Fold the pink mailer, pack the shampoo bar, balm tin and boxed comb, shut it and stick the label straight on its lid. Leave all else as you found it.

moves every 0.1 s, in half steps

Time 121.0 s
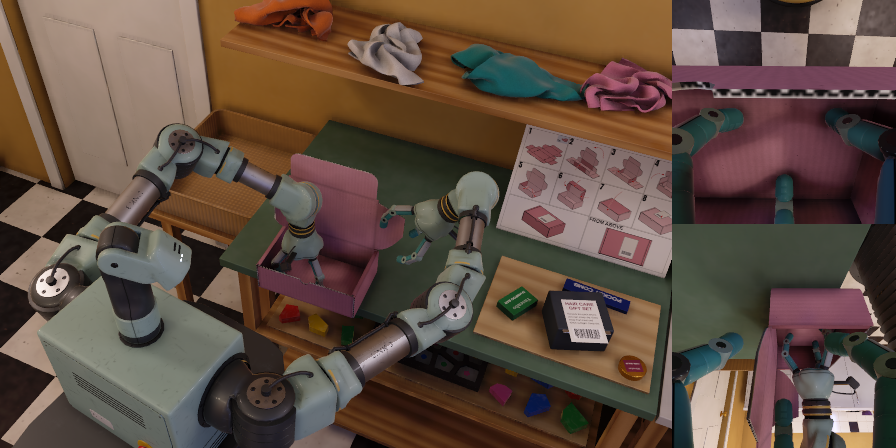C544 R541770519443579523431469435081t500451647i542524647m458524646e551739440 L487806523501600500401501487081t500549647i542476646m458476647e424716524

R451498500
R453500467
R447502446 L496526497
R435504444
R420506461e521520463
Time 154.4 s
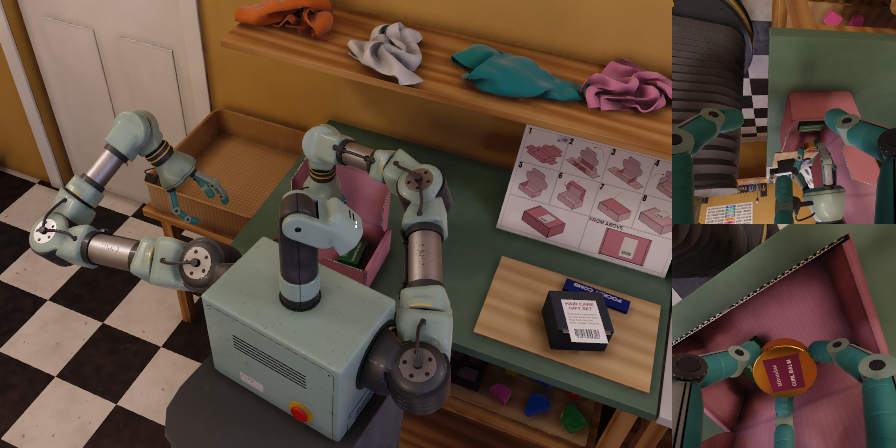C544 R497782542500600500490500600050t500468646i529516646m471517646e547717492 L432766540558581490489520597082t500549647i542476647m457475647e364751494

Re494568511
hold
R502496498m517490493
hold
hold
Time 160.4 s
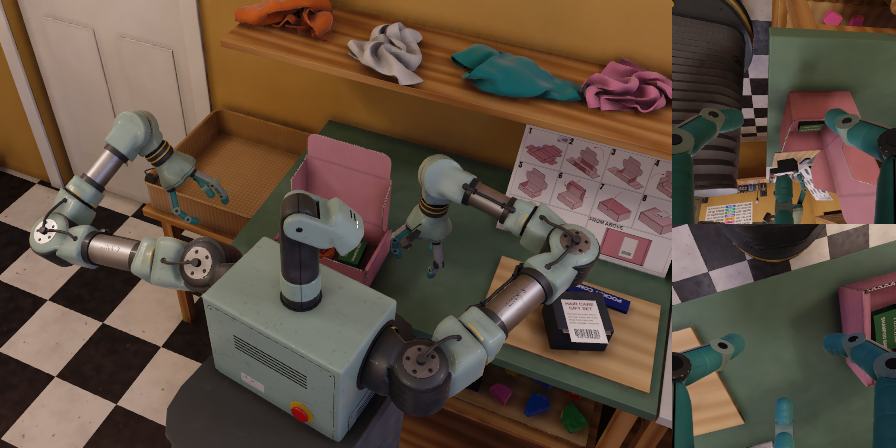C544 R556773506495600503459495591078t500453646i541523646m459524647e611723458 L433766540558581490489520597082t500549647i542476647m457475647e364751494

R658502500504406491500e550562434
R660502500504406491500e543566439
R660500500504406489500
R660498502504406489500
R658502502504404489500e519540463
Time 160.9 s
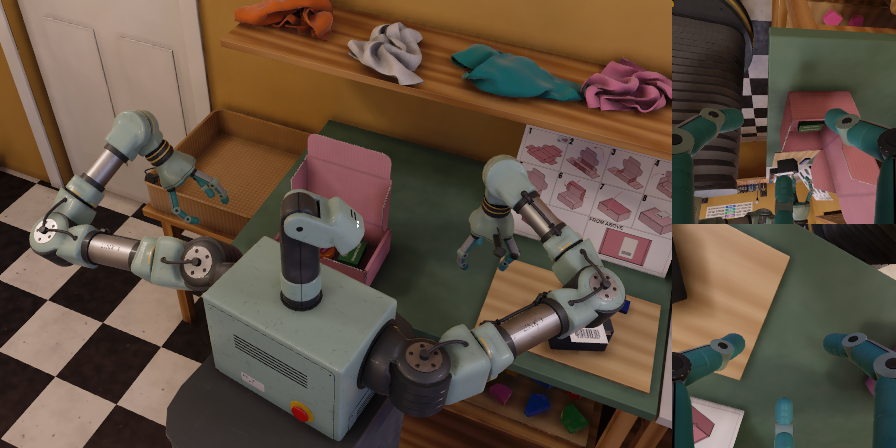C544 R590773507499600504410497544078t500453646i541523646m459524647e620735444 L433766541558581490489520597082t500549647i542476647m457475647e364750494

R658502502502404488500e513536470
R660500500500406488500e507528481
R660498502498406487500e501526496
R660498502499406486500e492534511
R656500501499406486500
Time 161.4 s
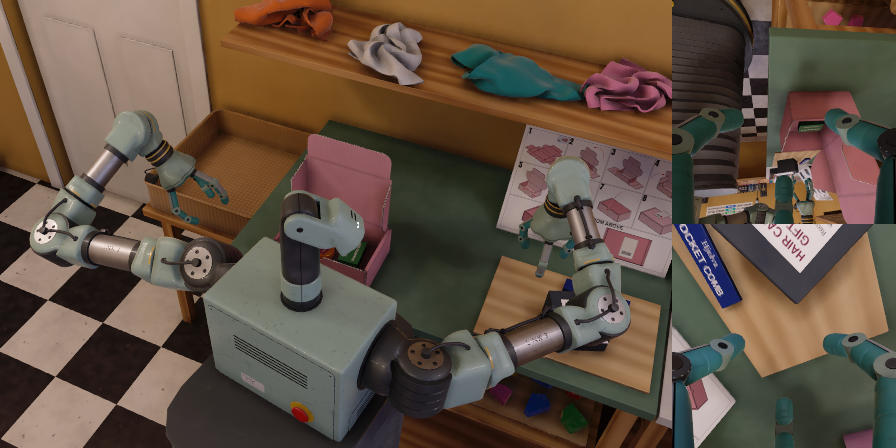C544 R620773508503600505401503484078t500453646i541523646m459524647e622742440 L433766540558581490489520597082t500549647i542476647m457475647e364751494

R646502501500410488500
R634506501498414487500
R608528499498420487500
R578552498496422487500
R549570497496430489500
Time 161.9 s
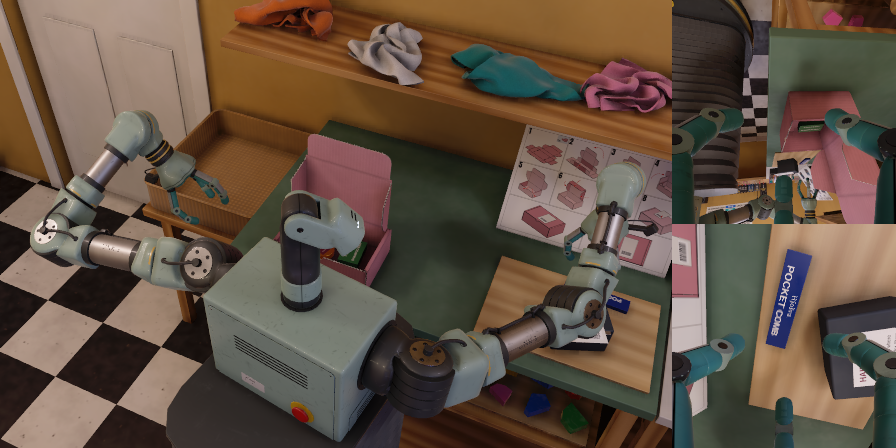C544 R651777509507599508435510424078t500453646i541523646m459524647e615750450 L433766541558581490489520597082t500549647i542476647m457475647e364751494

R527554497497450491500
hold
R502506498
hold
hold
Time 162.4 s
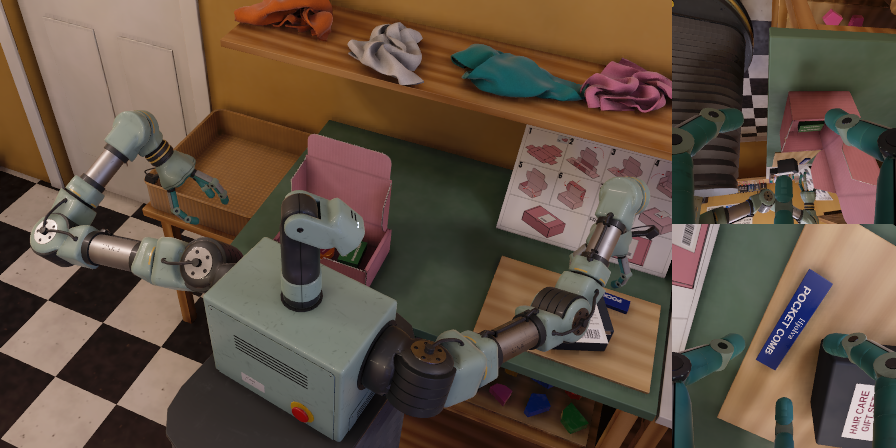C544 R655784509509599508454511412078t500453646i541523646m459524647e612756452 L432766540558581490489520597082t500549647i542476647m457475647e364751494

R498502498498500502500t500501500i499500500
R500528498490500508500e498480512
R504558499485502518500e492462523
R504576499487502516500
R503578496492502511500
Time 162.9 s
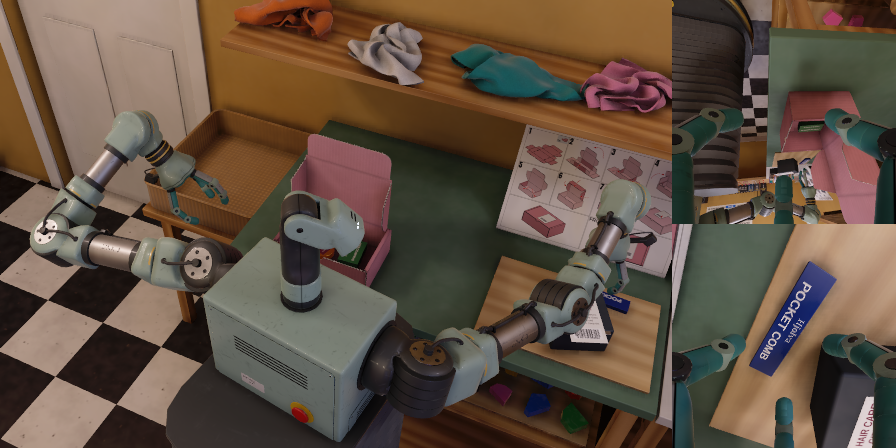C544 R655792509501600501453502412077t500454646i540524646m459524647e612752455 L432766541558581490489520597082t500549647i542476647m457475647e364751494

R501564496
R499550496
R499538496
R499534496
R499524496
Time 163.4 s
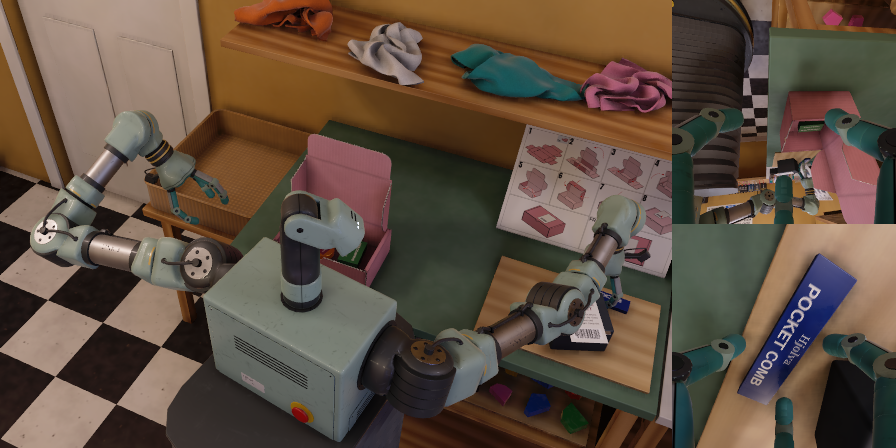C544 R655803509500600500452500412077t500454646i540524646m459524647e611755455 L432766540558581490489520597082t500549647i542476647m457475647e364751494

hold
hold
Rm500499500
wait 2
Rt500508500i493496500m507495500
Rt500512500i490494500m510494500
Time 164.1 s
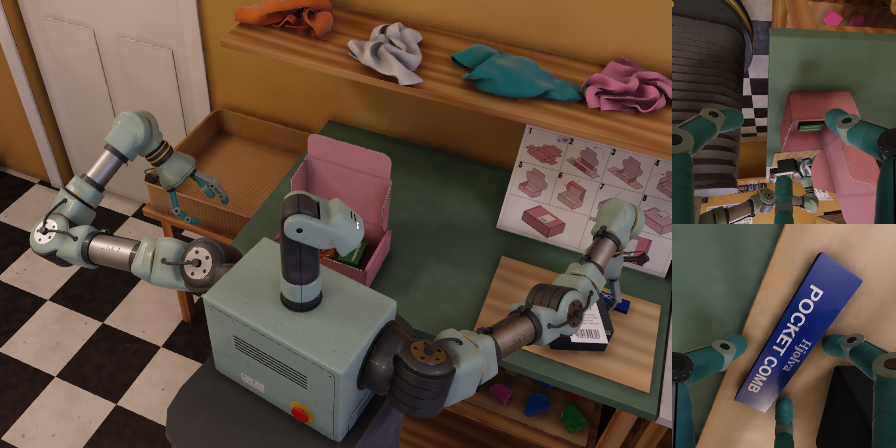C544 R655805509500600500452500412072t500457647i538522646m461523647e610756455 L432766540558581490489520597082t500549647i542476647m457475647e364751494

Rt500512500i490494500m510494500
Rt500512500i490494500m510494500
Rt500511500i490494500m510494500
Rt500505500m510494500
Rt500504498i496497498m504497498
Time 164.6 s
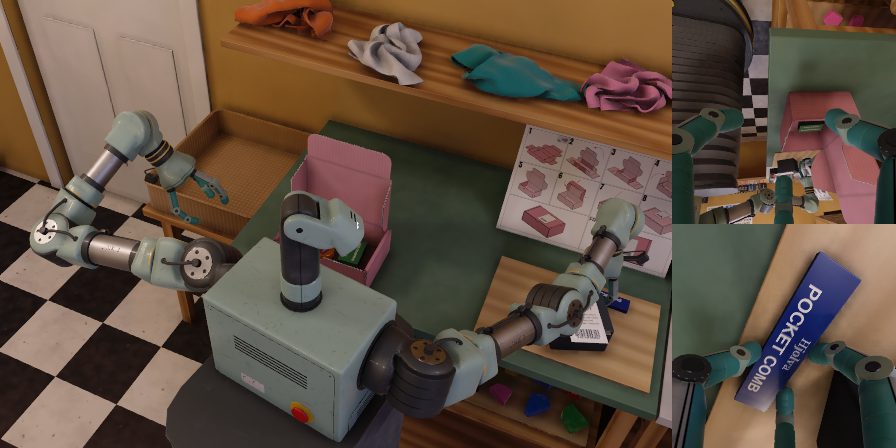C544 R655805509500600500452500412047t500468648i526517647m472517647e610756455 L432766540558581490489520597082t500549647i542476647m457475647e364751494

Rt500509496i493493496m507494496
Rt500515494i488490494m512491494
Ri490491496m510491496
Rt500516495i491490496m508490497
Ri496489497m503490498
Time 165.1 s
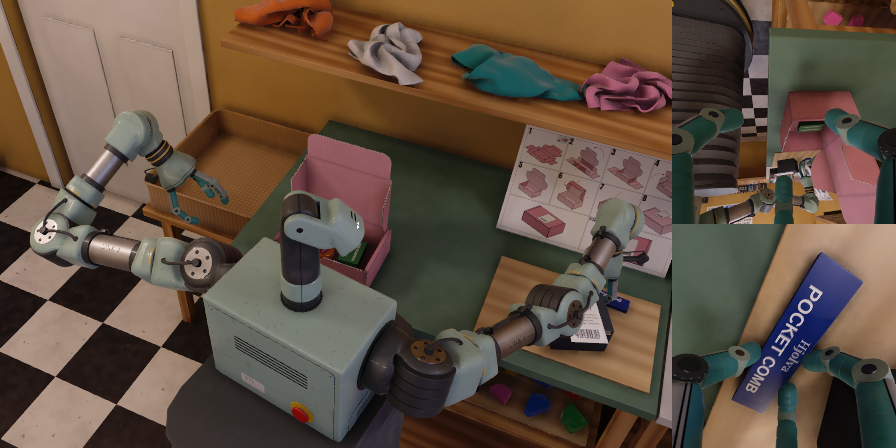C544 R655805509500600500452500412037t500469646i518515644m481515644e610756455 L432766541558581490489520597082t500549647i542476647m457475647e364751494

Ri498488497m501490498
hold
Ri499487498m500490499
hold
Ri500487498m499490499
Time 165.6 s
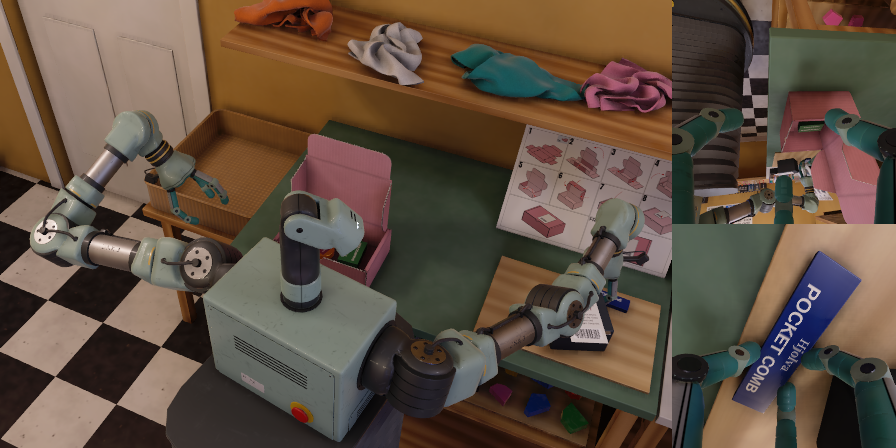C544 R655805509500600500452500412038t500468647i520514645m480514645e610756455 L432766540558581490489520597082t500549647i542476647m457475647e364751494

hold
R499492496t500516495i491492495m507493496
R499482496
R496448497500502500500
R492402497500508500500
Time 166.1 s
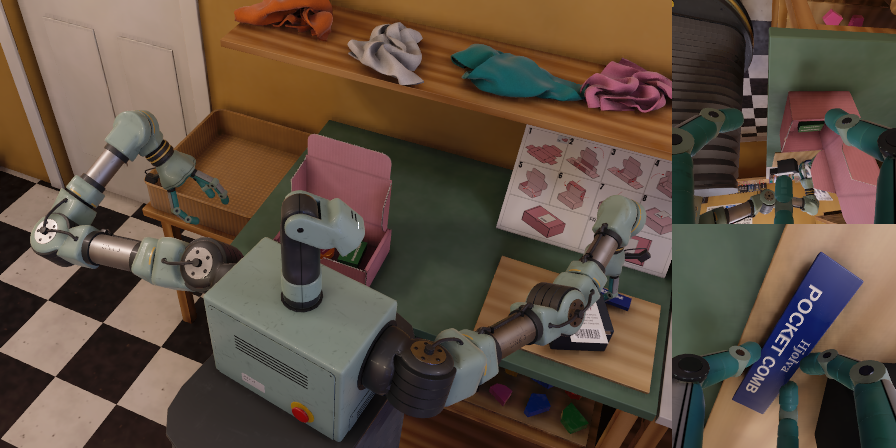C544 R655801509500600500452500412034t500469647i515515643m483515643e611755455 L433766541558581489489520597082t500549647i542476647m457475647e364751494

R481376495500522500500i497491498e507452507
R467382492500538500500e515458495
R459398491500550500500e525460476
R447420489500560500500e534464457
R431440490500570500500i496491497
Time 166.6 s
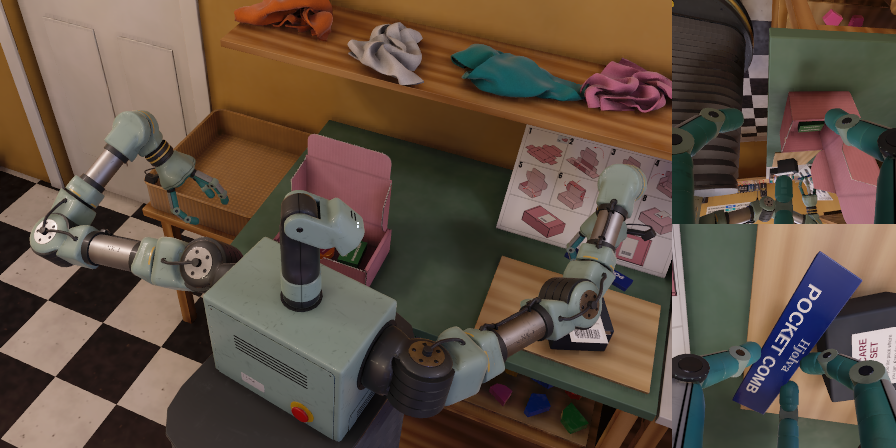C544 R648778509501600501427501432035t500469647i516515644m483515643e615747452 L432766541558581490489520597082t500549647i542476647m457475647e364751494

R413456489500578502500
R390472489500588502500e536450445
R370488489499598504500e531438449
R358498489499606504500e523444461
R352504488499610506500e510448479
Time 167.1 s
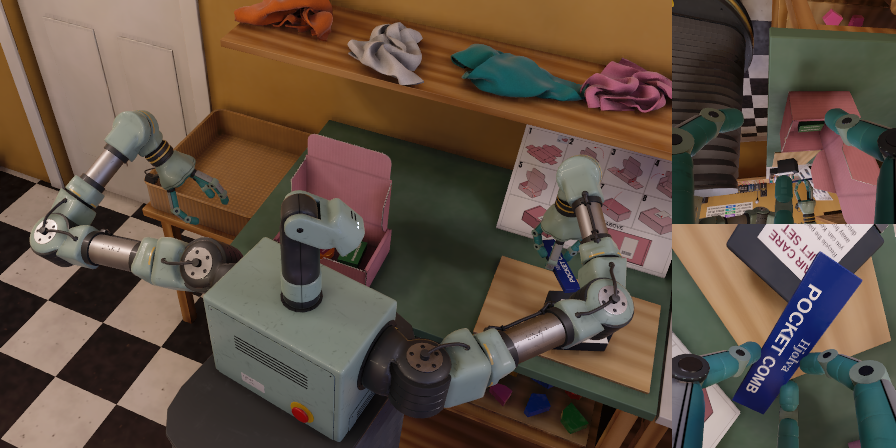C544 R623774507502600500400502492034t500469647i516515644m483515643e622736440 L432766540558581490489520597082t500549647i542476647m457475647e364751494

R351502490499610504500
R351500492499610504500
R351500492502610502500
R351500492502610502500
R353500492502610502500
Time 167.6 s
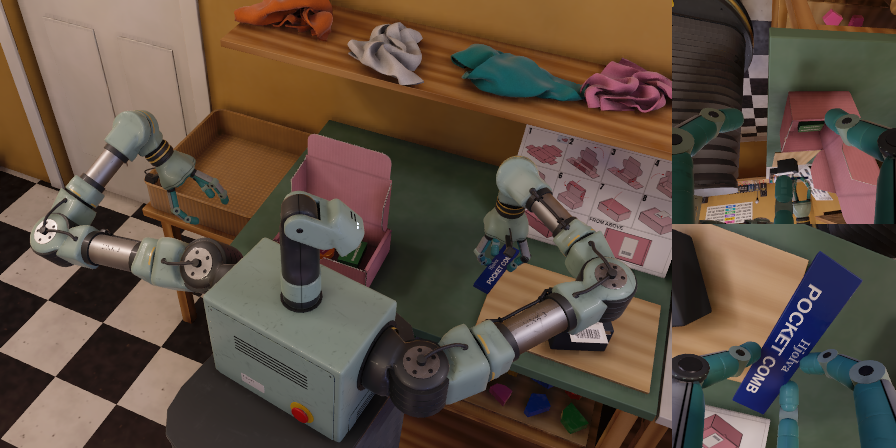C544 R592774506501600500425501566034t500469647i516515644m483515643e621725441 L432766541558581490489520597082t500549647i542476647m457475647e364751494

R353498494500610502500e462440552
R353498494500610502500e455440559
R353498494500610502500
R353498492502610502500
R355498493502610502500
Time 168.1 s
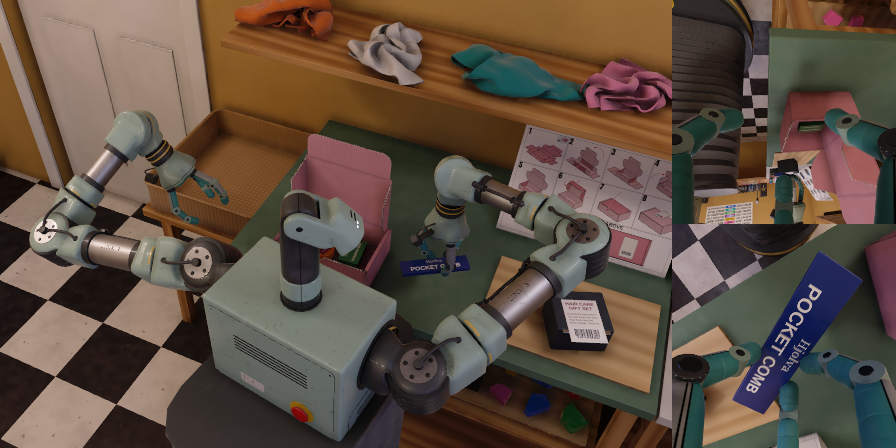C544 R561774505500600500495500600034t500469647i516515644m483515643e611710453 L432766541558581489489520597082t500549647i542476647m457475647e364751494

R356498501502598500500e413446576
R356500513500582500500e402460584
R354502533500556502500
R355504551500532502500
R358508566
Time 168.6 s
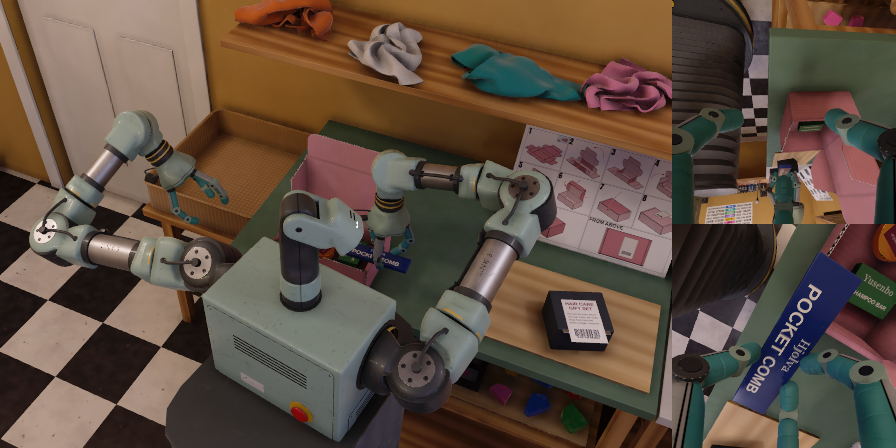C544 R530775511500600499541501591034t500469647i516515644m483515643e589701471 L432766541558581490489520597082t500549647i542476647m457475647e364751494

R363510575
R387516590
R416522605
R456530622e407570555
R486534634e414584548
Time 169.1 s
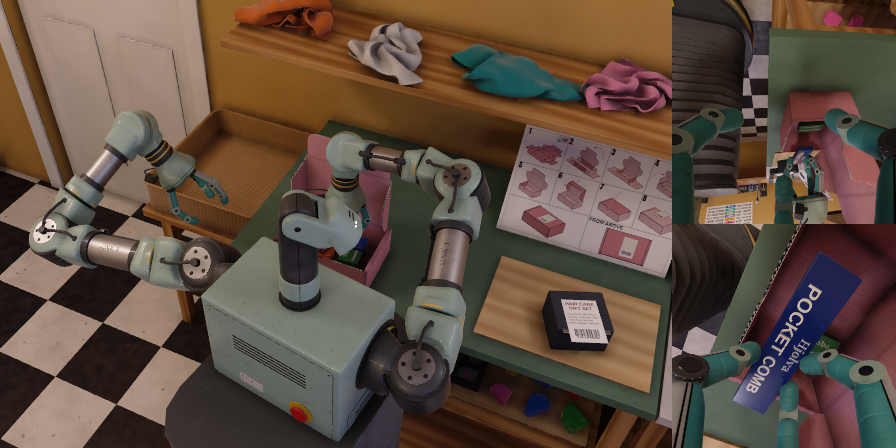C544 R510780533500600498542501591034t500469647i516515644m483515643e564707486 L432766541558581490489520597082t500549647i542476647m457475647e364751494

R504528604
R508516558
hold
hold
hold
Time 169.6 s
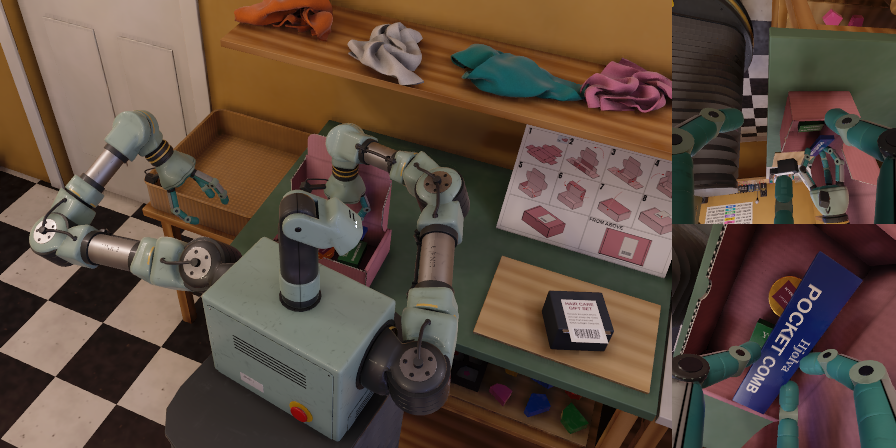C544 R511783544500600499542501591034t500469647i516515644m483515643e556715490 L433766540558581490489520597082t500549647i542476647m457475647e364751494

R502498498502500500500
hold
hold
R500526498
R498556498
R498576498
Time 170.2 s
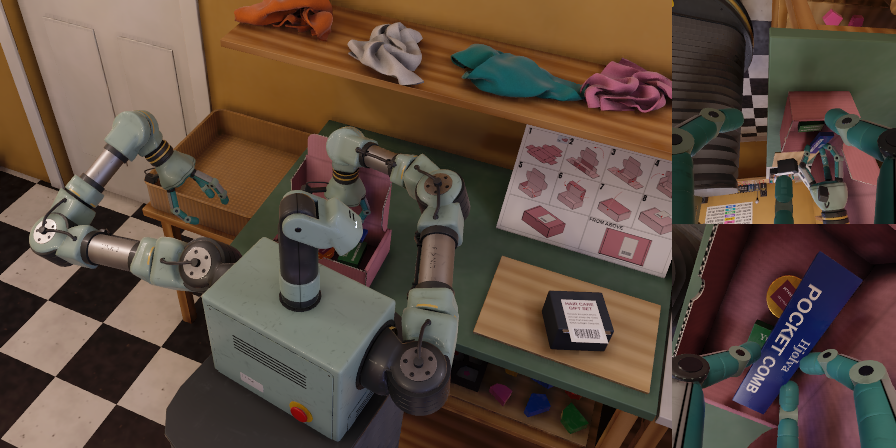C544 R511787544500600500542500591034t500469647i516515644m483515643e556718491 L432766540558581490489520597082t500549647i542476647m457475647e364751494

R498576498
R501558496
R501538496
R501524496
R503520496
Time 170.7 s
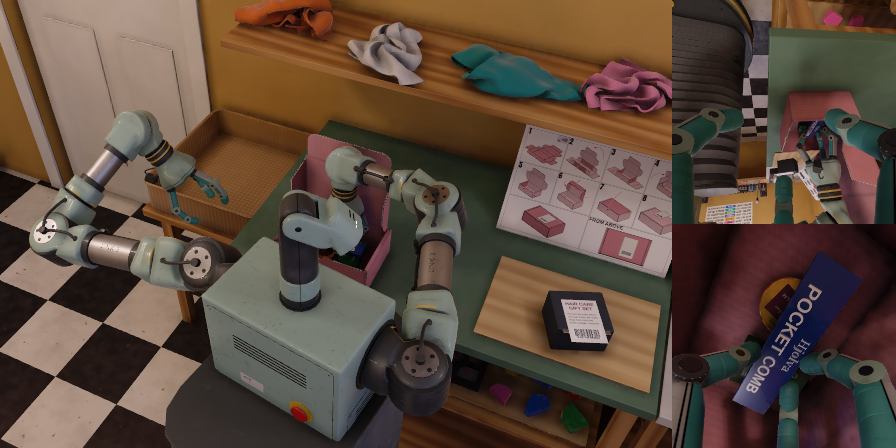C544 R510799544500600500542500591034t500469647i516515644m483515643e556726492 L432766541558581490489520597082t500549647i542476647m457475647e364751494

hold
hold
R500498498
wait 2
Rt500508498i498496499m502496499
Rt500499500i499500500m501500500
Rt500498500i501501500m499501500
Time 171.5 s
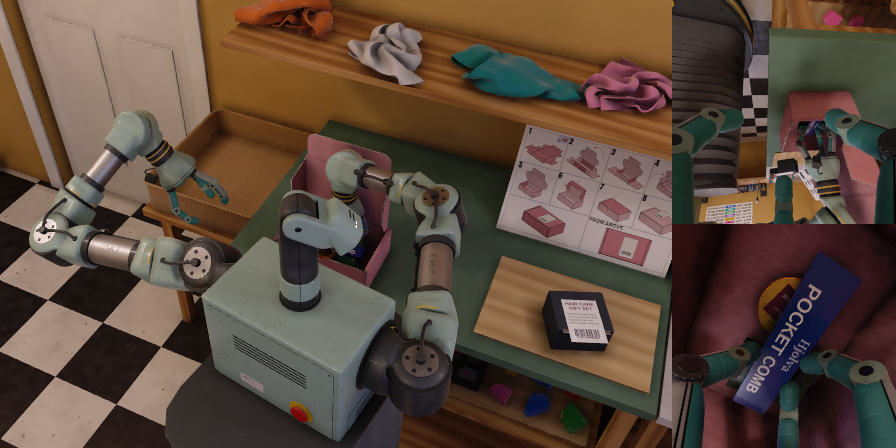C544 R510801544500600500542501591035t500468647i516516644m483516643e557727492 L432766541558581490489520597082t500549647i542476647m457475647e364751494

Rt500497500i503501500m497501500
Rt500497500i504501500m496501500
Rt500493499i512504501m489504501
Rt500491499i514504502m488503502
Ri513503502m488502502
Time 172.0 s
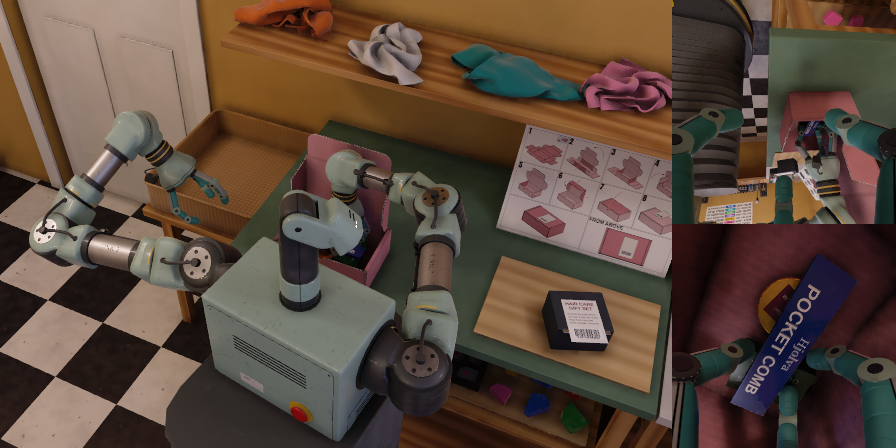C544 R510801544500600500542500591052t500460646i525519645m475519644e556727492 L432766541558581490489520597082t500549647i542476647m457475647e364751494

Rt500499500i508501502m492501502
Rt500503500i504500501
Rt500503501i502499501m497500501
hold
Ri501500500
Rm498500501
Rm497501501
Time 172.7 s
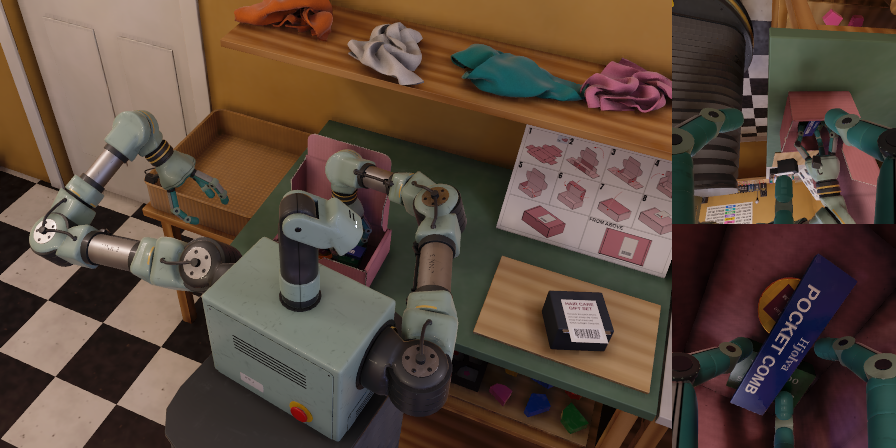C544 R510801544500600500542500591062t500460647i534520647m467519647e556727492 L432766540558581490489520597082t500549647i542476647m457475647e364751494

hold
R501494496t500497500i504502500m494503501
R500474498t500489500i510506500m486507500
R500446498m485508499
R500406498502500498500m492504499
R499374496507500497500m499501500
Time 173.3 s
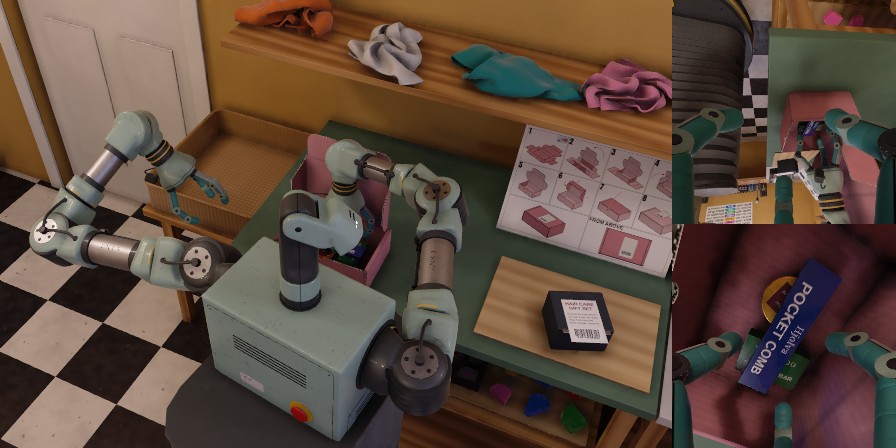C544 R510791544500600500542500591087t500450647i543525647m453526646e557722491 L433766541558581489489520597082t500549647i542476647m457475647e364751494

R493354493518500491500
R488350488531500485500i501500500m503499500
R495356483542502479500
R512370480549502476500m501500500
R551394478542504479500
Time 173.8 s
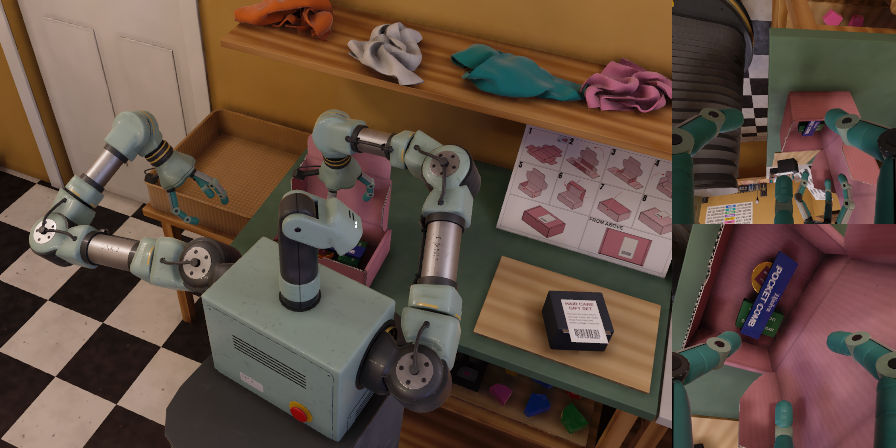C544 R511761543513596526540471587085t500449647i544525647m456525647e557697484 L432766540558581489489520597082t500549647i542476647m457475647e364751494

R590420475534506482500
R622438475525510486500
R637448473521510487500
R641450472518512489500
R641452472518512489500
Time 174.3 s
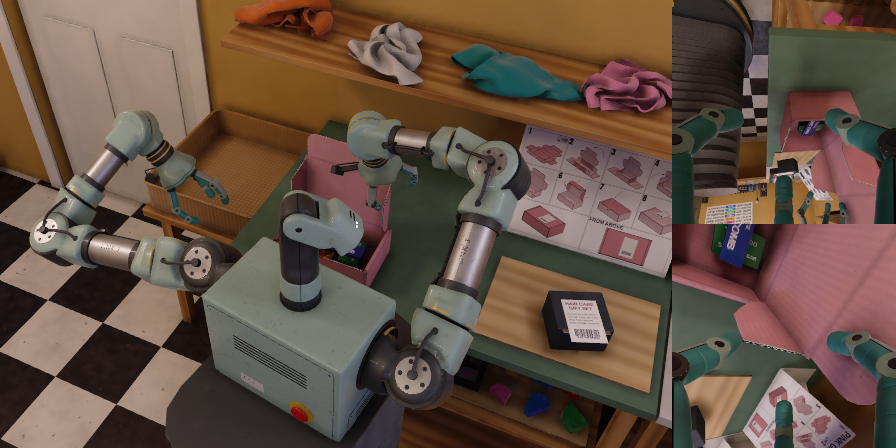C544 R537749538524588541542452577086t500449647i544525647m456526647e574684470 L433766541558581489489520597082t500549647i542476647m457475647e364751494

R641452472518512489500e591486431
R643452473519510487500e589494431
R643452471517510487500e586498428
R643452471517512487500
R643454473519512487500
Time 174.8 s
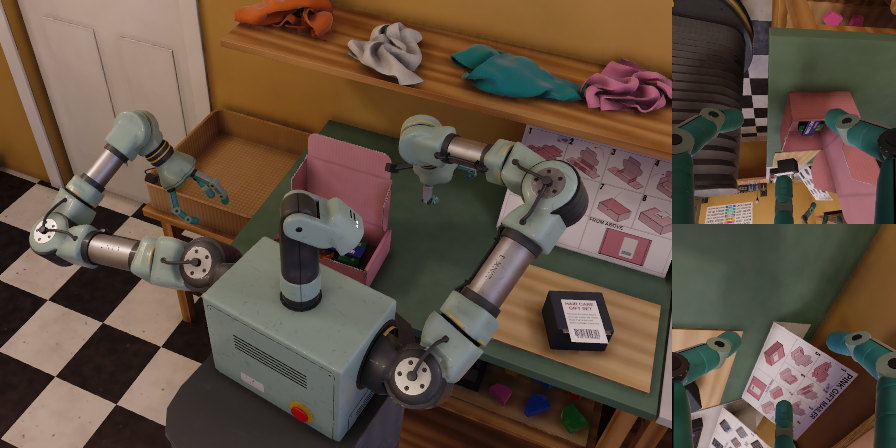C544 R568739533535579550543439566086t500449647i544525647m456526647e593682454 L433766541558581489489520597082t500549647i542476647m457475647e364751494

R643454473518512489500
R643454473518512489500
R643452473518512489500
R643452473519512487500
R635456473519510487500
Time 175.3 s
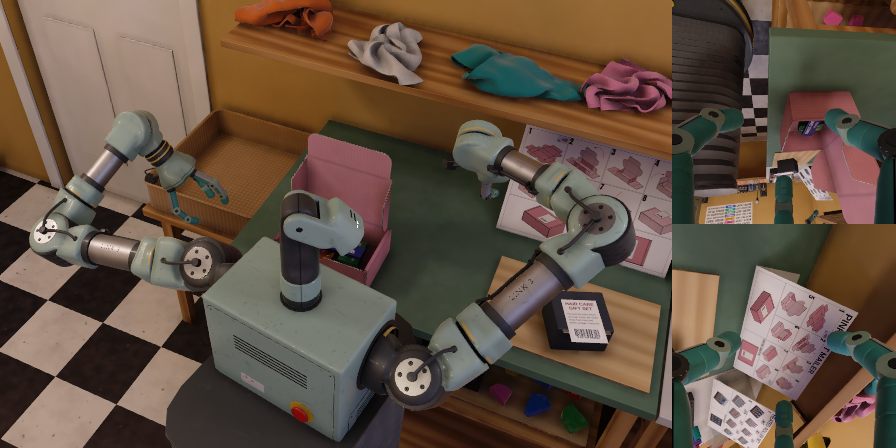C544 R598729529546568557542427553086t500449647i544525647m456526647e608685437 L433766540558581490489520597082t500549647i542476647m457475647e364751494

R595468480
R551482487507504495500
hold
hold
hold
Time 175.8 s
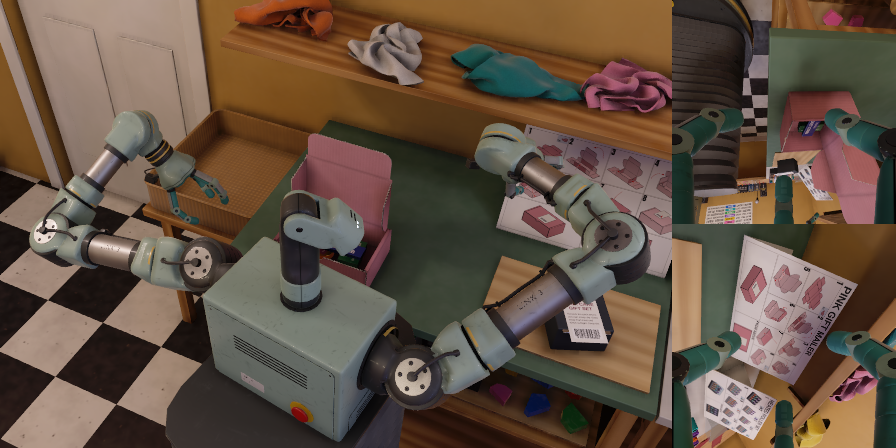C544 R607726527549564559541424549086t500449647i544525647m456526647e613688431 L432766541558581489489520597082t500549647i542476647m457475647e364751494

hold
B498502502
B494509506
B487520513
B480530519
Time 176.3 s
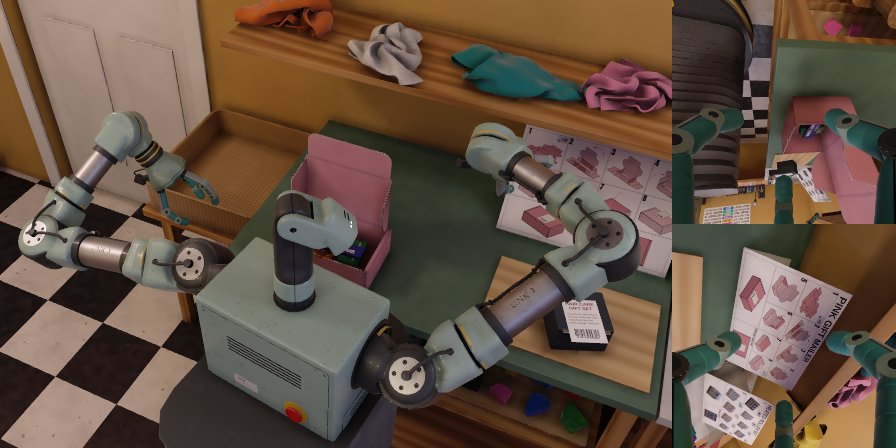C544 R600727530547565560541424550086t500449647i544525647m456526647e608688433 L424766539558581491487520597082t500549647i542476647m457475647e358751492

B474538525
B469545530
B465550533
B464552535
B464552535
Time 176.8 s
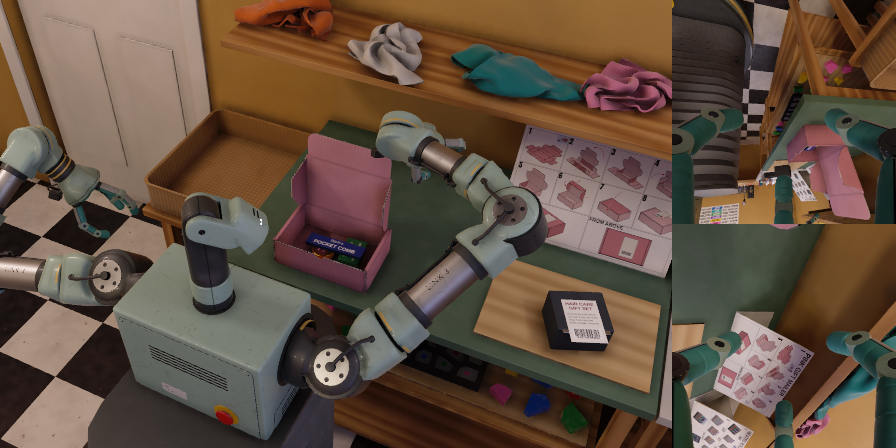C544 R553726540540564565534423555086t500449647i544525647m456526647e576688444 L378766528559581498475520595082t500549647i542476647m457475647e321751475

B464551534
B467547532
B471541528
B477534523
B483526517
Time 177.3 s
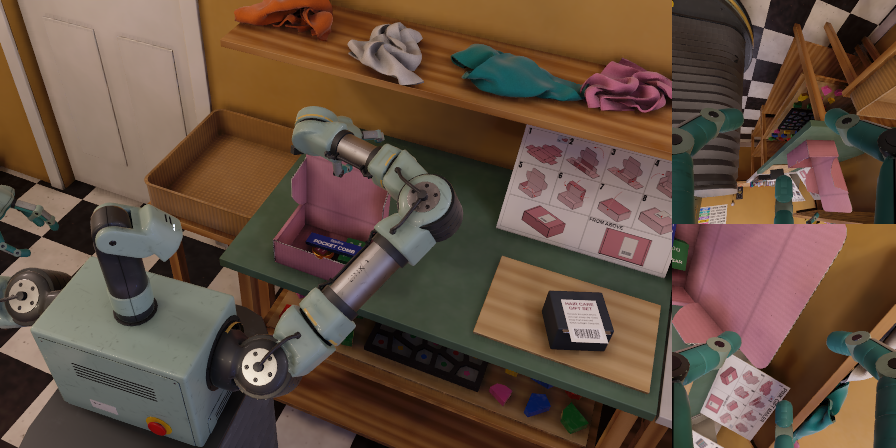C544 R513726545533564569528423558086t500449647i544525647m456526647e545688452 L340766515559580504465520592082t500549647i542476647m457475647e288750455

B490516510
hold
R506500499
hold
hold
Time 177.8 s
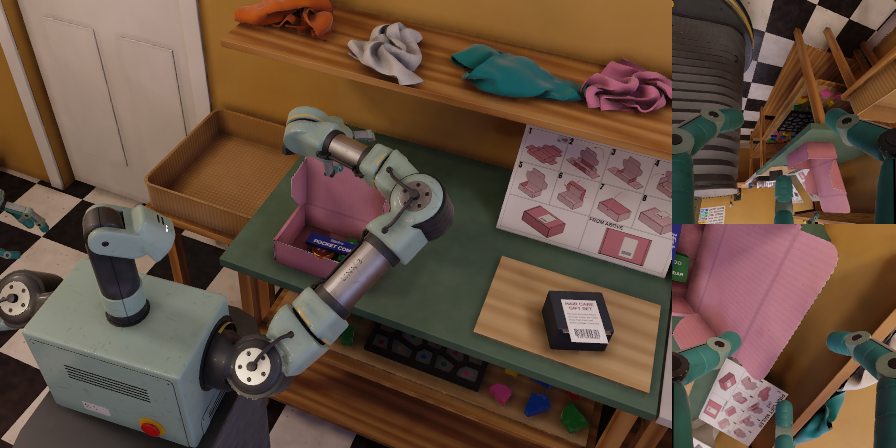C544 R510727546532565569528424558086t500449647i544525647m456526647e539689454 L338766513559581505464520591082t500549647i542476647m457475647e282750451

hold
hold
hold
hold
R506492503502500500500 L556496506506504503500
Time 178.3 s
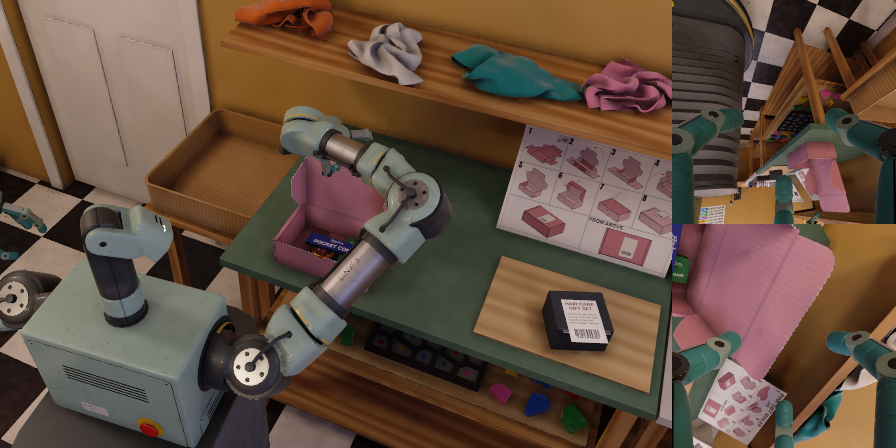C544 R509726546532564569527424558086t500449647i544525647m456526647e539688454 L337766513559581505464520591082t500549647i542476647m457475647e282751451

R506486509504500499500 L607498513511508504500
R506480513 L647498520515512505500
R507480516505500497500 L659498520515514505500
R507480516505498497500 L663496521518514503500
R507480516507498497500 L663496521518514503500
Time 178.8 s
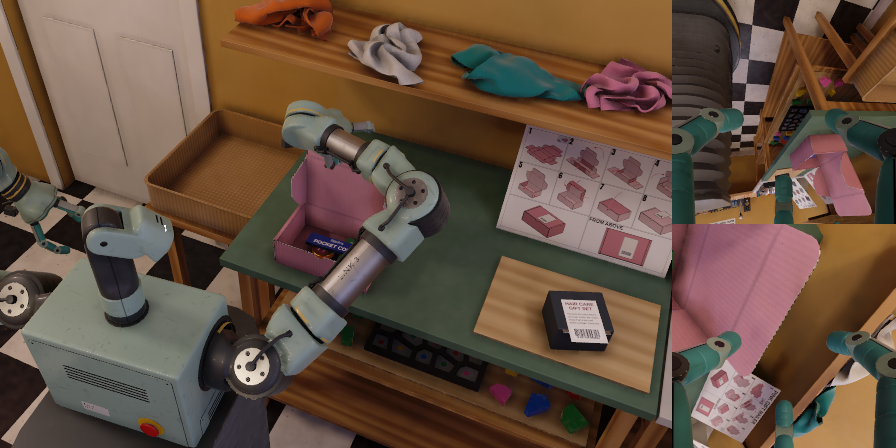C544 R510723549533562571526421556086t500449647i544525647m456526647e538688455 L367766518556582508472510596082t500549647i542476647m457475647e284741466

R507478516 L663498519518514503500
R507480516504500499500 L663498519518514503500e568384632
R509482516504500499500 L663498519518514503500
R509488518504500499500 L663498521518514503500
R511492518 L663498521518514503500
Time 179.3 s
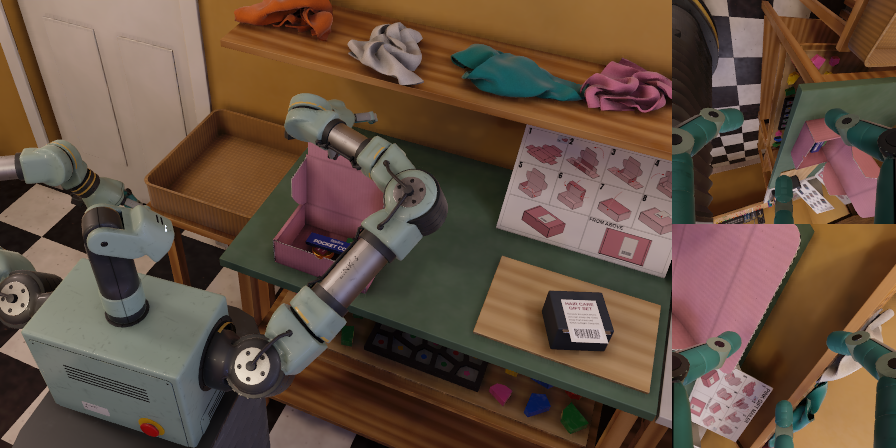C544 R512719553534559573525419554086t500449647i544525647m456526647e538689456 L401767524554583512482497598082t500549647i542476647m457475647e299717493

R511494520 L665498519516514503500
R511494520502500498500 L665498519516514503500e661424612
R511494520 L665498519516514503500e669440599
R511496518 L665498521518512503500e674450584
R511496518502500500500 L663498519520512502500
